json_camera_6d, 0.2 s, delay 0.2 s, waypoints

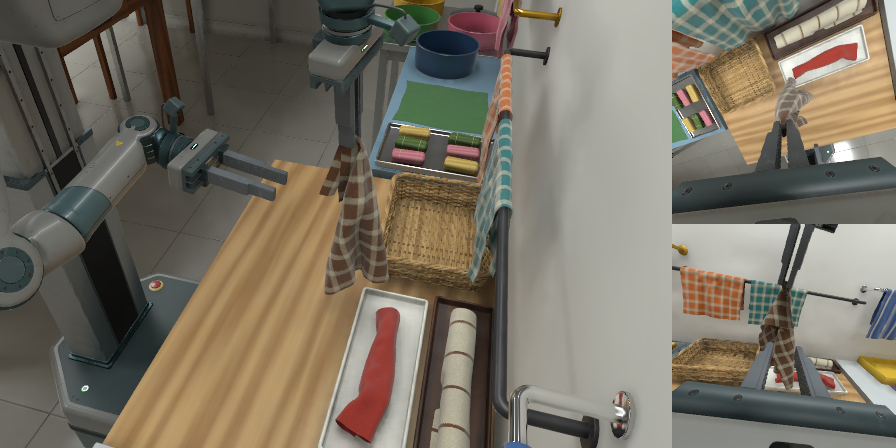R -105 -67 883, 93 32 -16, -33 61 -72, 38. L 21 -135 788, 4 65 76, -46 69 -57, 10. Base. Camera 1616, 3 -74 -67
{"right": {"position": [-0.105, -0.067, 0.883], "rotation": [0.132, -0.729, -0.672, -0.330, 0.607, -0.723], "gripper": 0.038}, "left": {"position": [0.021, -0.135, 0.788], "rotation": [0.888, 0.323, -0.326, -0.458, 0.686, -0.566], "gripper": 0.010}, "base": [0.000, 0.000, 0.000]}

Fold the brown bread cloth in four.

{"right": {"position": [-0.104, -0.069, 0.882], "rotation": [0.127, -0.716, -0.687, -0.337, 0.620, -0.708], "gripper": 0.038}, "left": {"position": [0.021, -0.134, 0.786], "rotation": [0.894, 0.315, -0.318, -0.446, 0.686, -0.575], "gripper": 0.006}, "base": [0.000, -0.001, 0.000]}
